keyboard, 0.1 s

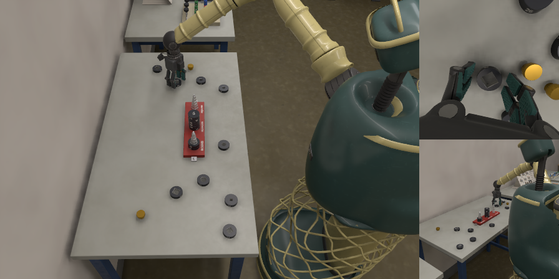R -162 1129 1320, 0 100 0, 58 0 81, 66. Base. Camera 1153, 0 77 64, 100 -1 0

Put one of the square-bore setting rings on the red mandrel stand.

> f1 s1
